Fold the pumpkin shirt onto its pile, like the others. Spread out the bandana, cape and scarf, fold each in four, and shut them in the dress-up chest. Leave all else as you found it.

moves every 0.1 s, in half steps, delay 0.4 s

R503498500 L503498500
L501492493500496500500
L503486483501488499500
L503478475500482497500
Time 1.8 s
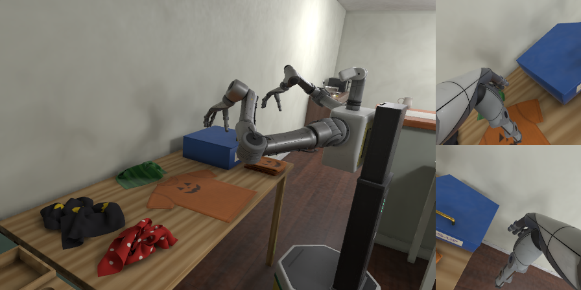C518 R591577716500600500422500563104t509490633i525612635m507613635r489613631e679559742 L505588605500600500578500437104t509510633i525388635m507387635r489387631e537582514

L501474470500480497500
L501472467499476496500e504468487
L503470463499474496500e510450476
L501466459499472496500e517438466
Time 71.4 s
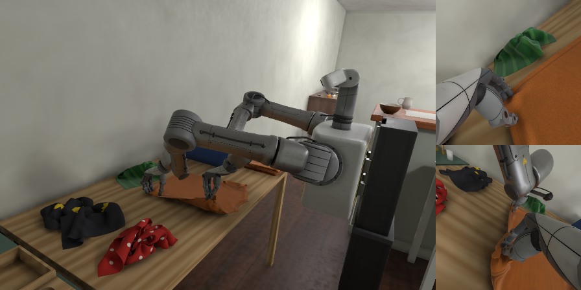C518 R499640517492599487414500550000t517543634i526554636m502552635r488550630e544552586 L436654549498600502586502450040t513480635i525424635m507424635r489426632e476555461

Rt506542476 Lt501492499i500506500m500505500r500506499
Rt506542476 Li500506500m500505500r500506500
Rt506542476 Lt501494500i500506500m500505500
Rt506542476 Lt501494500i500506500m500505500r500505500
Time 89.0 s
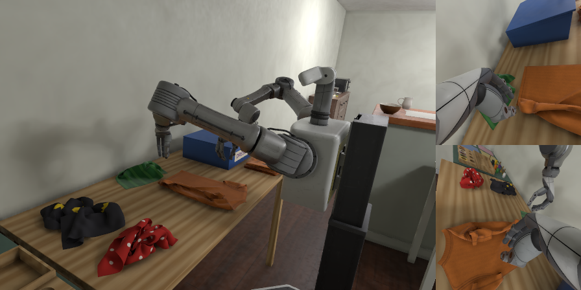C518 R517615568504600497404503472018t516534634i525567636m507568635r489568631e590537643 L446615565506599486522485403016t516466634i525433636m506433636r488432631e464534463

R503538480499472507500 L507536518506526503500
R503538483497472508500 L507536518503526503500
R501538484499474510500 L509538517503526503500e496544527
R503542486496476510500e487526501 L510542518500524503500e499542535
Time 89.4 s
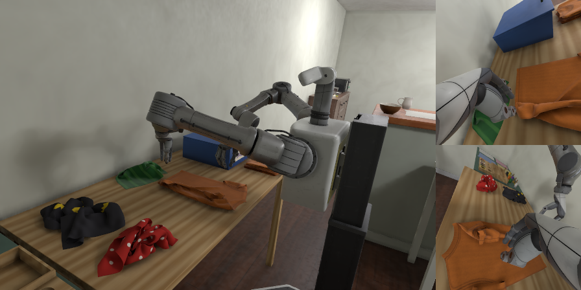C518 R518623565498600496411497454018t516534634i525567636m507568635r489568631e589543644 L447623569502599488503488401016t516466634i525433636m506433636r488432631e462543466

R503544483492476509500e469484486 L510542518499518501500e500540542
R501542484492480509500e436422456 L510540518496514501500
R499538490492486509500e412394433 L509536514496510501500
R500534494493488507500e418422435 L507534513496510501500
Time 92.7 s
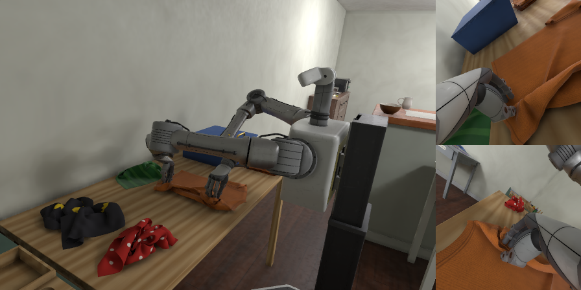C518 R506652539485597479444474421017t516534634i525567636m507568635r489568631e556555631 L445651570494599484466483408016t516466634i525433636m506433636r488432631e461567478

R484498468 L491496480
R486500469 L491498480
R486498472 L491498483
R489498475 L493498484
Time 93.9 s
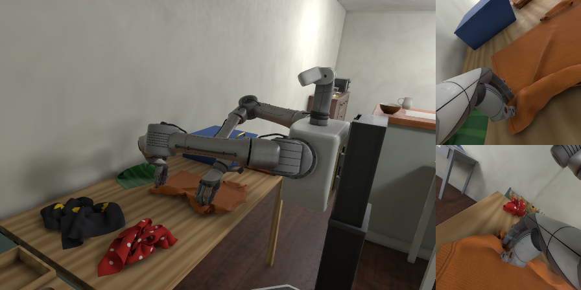C518 R497652524485597479444474421017t516534634i525567636m507568635r489568631e545562622 L439652561494599484466483407016t516466634i525433636m506433636r488432631e459567469

R504500499 L503496503
hold
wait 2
R500500494 L501500496
R497500489 L497500492e500500506
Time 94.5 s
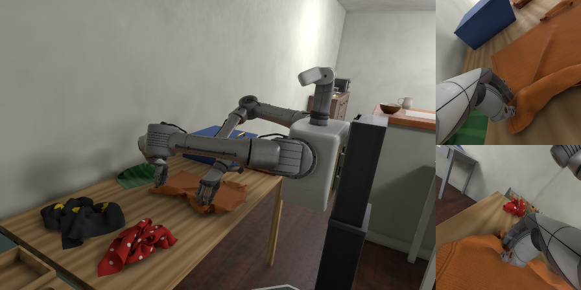C518 R497652524485597479444474421017t516534634i525567636m507568635r489568631e545563622 L439652561494599484466483407016t516466634i525433636m506433636r488432631e459567469

R494500480 L496498487
R491498475 L493498484
R490498470 L491500483
R489500469 L490500482
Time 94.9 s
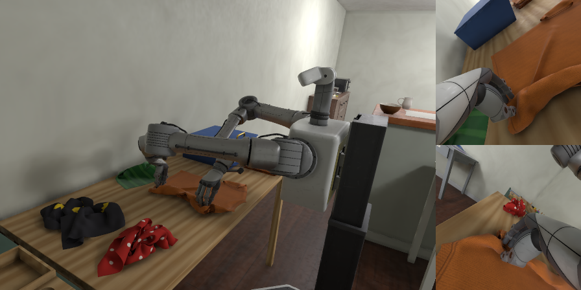C518 R497652524485597479444474421017t516534634i525567636m507568635r489568631e545563622 L439652561494599484466483407016t516466634i525433636m506433636r488432631e459567469

R487500468 L490500482
R487500468 L490500482
R487498468 L490498482
R487498468 L490498482
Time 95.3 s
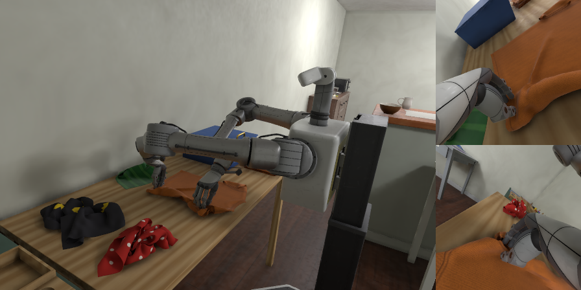C518 R494652519485597479444474421018t516534634i525567636m507568635r489568631e542564618 L437652558494599484466483407016t516466634i525433636m506433636r488432631e459566468

R486498469 L490498482
R484500470 L491498480
R486500469 L491498480
R486498469t500501500 L491498480
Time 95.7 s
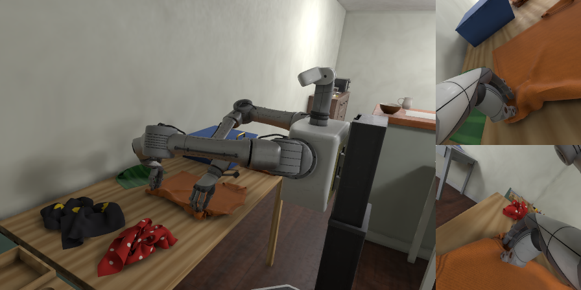C518 R491652512485597479444475421018t516534634i525567636m507568635r489568631e537567613 L434652554494599484466483407016t516466634i525433636m506433636r488432631e458567465

R486498472 L490498482
R484498470 L490498482
R484498470 L490498482e499498501
R486498469 L491496480
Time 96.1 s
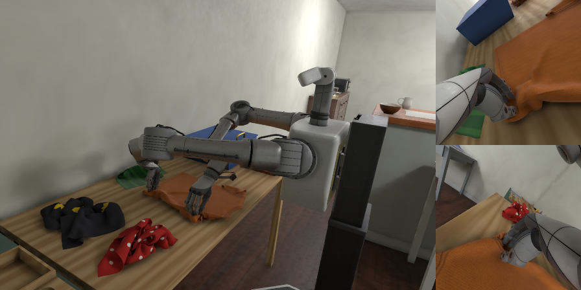C518 R488652505485597479444475421018t516534634i525567636m507568635r489568631e533567607 L432652550494599484466483407016t516466634i525433636m506433636r488432631e458567461

R487498470 L490496482
R487498470 L491498480
R484498470 L491498480
R484498470 L490498479
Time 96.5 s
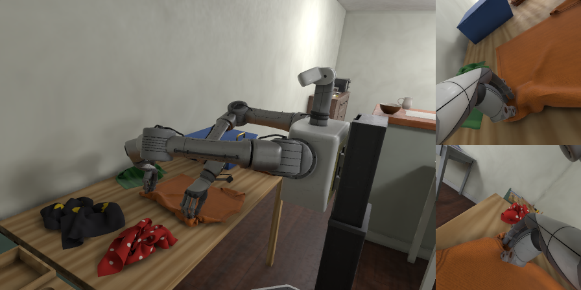C518 R484652499485597479444475421017t516534635i525567636m507568635r489568631e529567601 L429652546494599484466483407016t516466634i525433636m506433636r488432631e458567459

R487500470t500500499 L489498480
R486498472 L490498482
R487498473 L491498483
R489498475 L493498484
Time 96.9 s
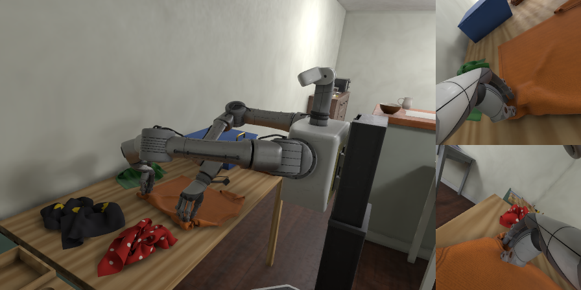C518 R480652493485597479444475421017t516534635i525567636m507568635r489568631e526567594 L427652542494599484466483407016t516466634i525433636m506433636r488432631e458567456

R491498480 L494496486
R496498484 L496496490
Rt500500501
hold
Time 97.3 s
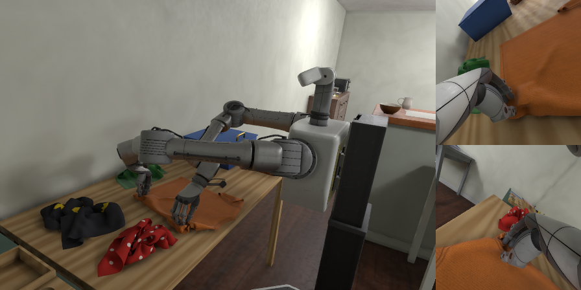C518 R477652487485597479444475421017t516534634i525567636m507568635r489568631e523565587 L424652538494599484466483407016t516466634i525433636m506433636r488432631e458567453

hold
L503498500
hold
hold
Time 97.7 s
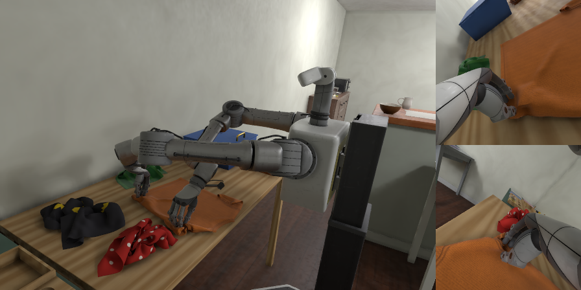C518 R475652484485597479444475421018t516534634i525567636m507568635r489568631e522565583 L423652536494599484466483407016t516466634i525433636m506433636r488432631e458568452

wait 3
R506484500501500499500t500497500i500503500m500502500r500502500 L504482496499502499500t499503500i500497500m500496500r500497500
R506466500503500497500t499493500i500506500m500506500r500506500 L506464491t499507500i500493500m500493500r500493500
R507450501507500496500t498490500i500509500m500509500r500509500e500406460 L507446487t498510500i500491500m500490500r500490500
R508440503510500493500t498490500i500510500m500511500r500511500e504420473 L507438484499500501500t498511500i500490500m500490500r500489500
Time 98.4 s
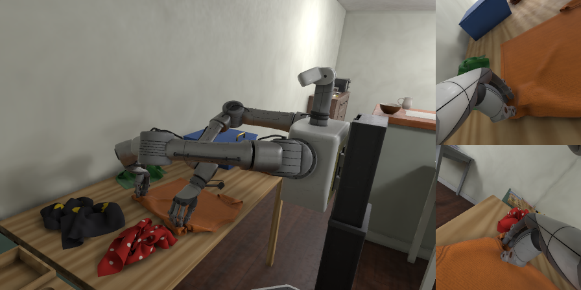C518 R475652484485597479444474421017t516534635i525567636m507568635r489568631e522565583 L423652536494599484466483407016t516466634i525433636m506433636r488432631e458568452

R511436506510504493500i500508500e510452504 L511436486499498501500i500493500
R514438511508506494500e513472524 L516440490500496500500
R520440520507508493500 L518442493500494500500
R524440524508510491500 L518444493500494500500e506466486
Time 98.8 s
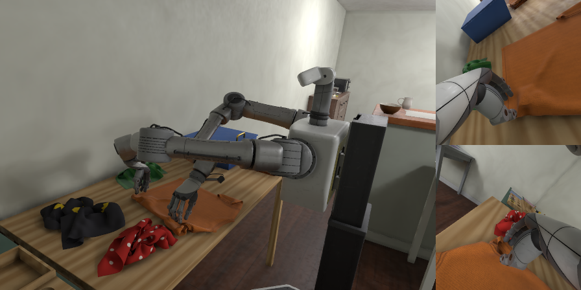C518 R475645484488598483444479420033t514526635i525575636m507575635r489575631e522555580 L423645534494598484465483408033t515474634i525425636m506425636r488424631e458564450

R528442528508510491500 L517446491500494500500
R533444535507510493500 L518448490499494499500
R538448544507510493500 L520452491499494499500
R543450551507510493500 L520454491500492500500
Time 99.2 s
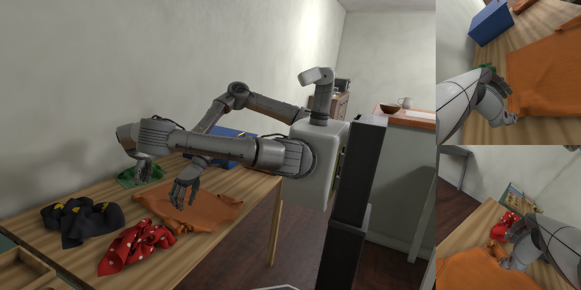C518 R478632488492599489439487422043t514521635i525581636m507581635r488581631e525543581 L426632532494598483468482407043t514479634i525419636m506420636r488418631e459556444

R546454556508510491500 L520458491500492500500
R550456561508510491500e543458545 L520462489500492500500
R555460566508510491500e550458549 L521466490500494500500
R558464572508510491500e554464553 L521472490499494499500
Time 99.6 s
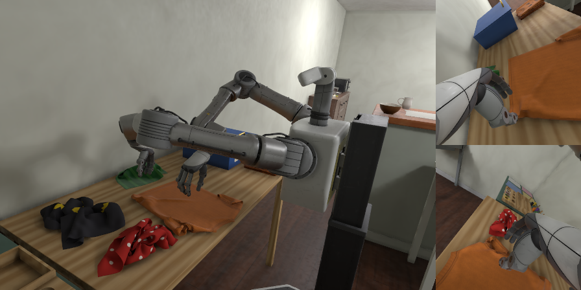C518 R484621496496600495433494426044t514521635i525581636m507581635r488581631e531530585 L429622530495598483473482405044t514479634i525419636m506420636r488418631e461550440

R560472573507508493500e554474556 L521478490499494499500
R555478569507508493500e551480553 L518484490500494500500
R547484558506506494500e543488545 L516490493500496500500
R536490544506506494500 L511494494500496500500
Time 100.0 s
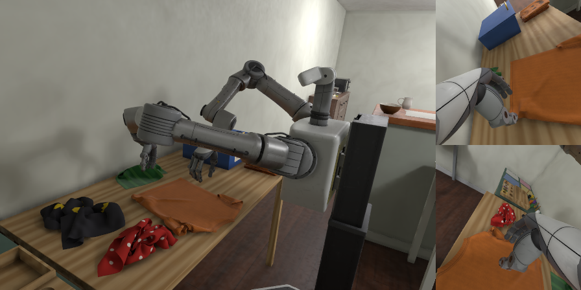C518 R495612509501600501427501431044t514521635i525581636m507581635r488581631e540519594 L433615527496598483478482404044t514479634i525419636m506420636r488418631e463545435

R521496524
L504498499
R504500501
hold
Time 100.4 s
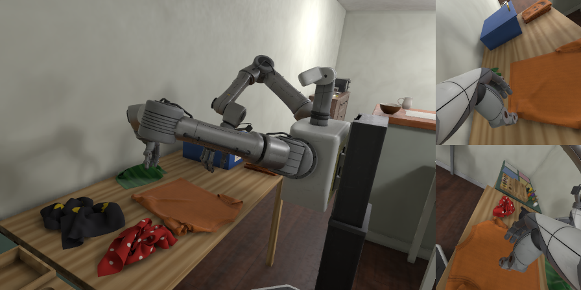C518 R505608523505600504424507436044t514521635i525581636m507581635r488581631e552512604 L436612525497598482481482403044t514479634i525419636m506420636r488418631e465542432

hold
hold
L504498501
L504498501
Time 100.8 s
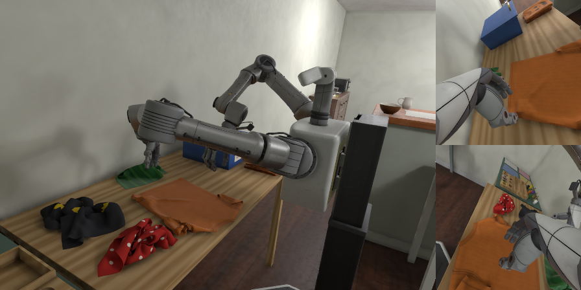C518 R507607525507600505423508437044t514521635i525581636m507581635r488581631e554512606 L437612525497598482482482403044t514479634i525419636m506420636r488418631e465542431

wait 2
R493500490 L499500504501504499500t500498500i500502500m500502500r500502500
R484502476499500501500 L492502506504508499500
R473506462497500503500 L484508507504510499500
R467510453 L480512509507512499500e492514520
R462514448497500503500 L479514510507514499500e489522523
R459518445497500506500 L477518511508516497500e487530524
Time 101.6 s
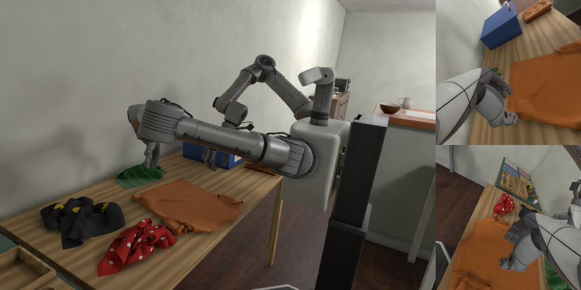C518 R506608524507600505423509437044t514521635i525581636m507581635r488581631e553512605 L437612526497598483481483403043t514479634i525420636m506420636r488419631e465542431

R459522445497500506500 L477524511508518497500
R459524445497500506500e457524446 L479524510508518497500
R460526446496500504500e460526446 L480526509508516497500
R463528449494500506500 L482528510508516497500
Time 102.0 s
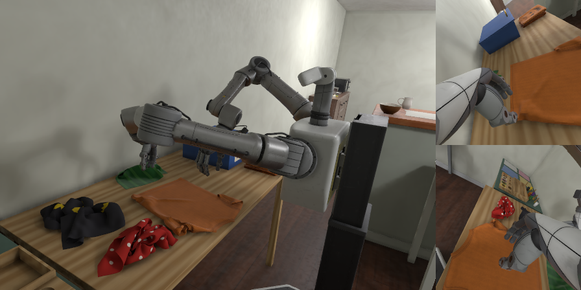C518 R499610515506600504423507436044t514521635i525581636m507581635r488581631e546514597 L432615527497599488472487405040t514478634i525421636m506422636r488420631e463546434

R464532451 L483532509507516499500
R464532454497500506500 L483532509507518499500
R466536455 L484534507507516499500
R466538455499500504500 L486538509504516499500
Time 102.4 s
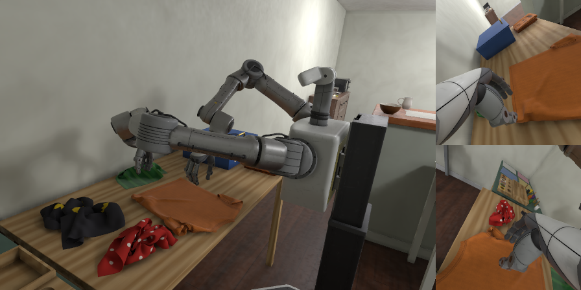C518 R490615503503600502423504436044t514521635i525581636m507581635r488581631e537518586 L427620530499600494460494408040t514478634i525421636m506422636r488420631e461553438

R467544456 L487542507503516500500
R469548461 L489546506501516499500
R473550465 L490544507501514499500e499536547
R477546469 L494542506500512500500e497528542
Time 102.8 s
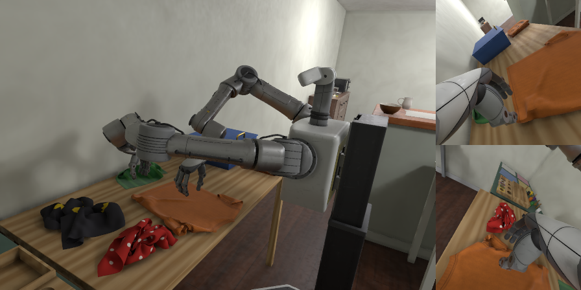C518 R481623493501600500423501436044t514521635i525581636m507581635r488581631e530526576 L423628532500600500449500414040t514478634i525421636m506422636r488420631e459561444

R483540477 L496534504501510501500
R489530483 L499526501500508500500
R494514492 L500512500
hold
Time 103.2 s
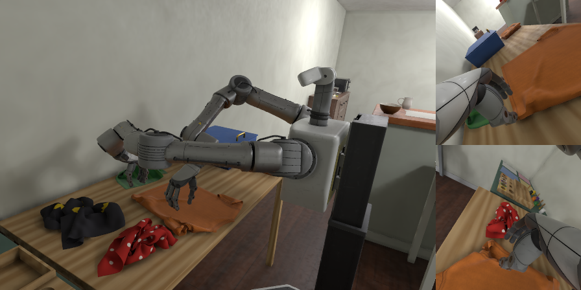C518 R474633484501600500423501436044t514521635i525581636m507581635r488581631e524536567 L420637533502600502440502420040t514478634i525421636m506422636r488420631e458569451

hold
R504498501 L504496501
hold
hold
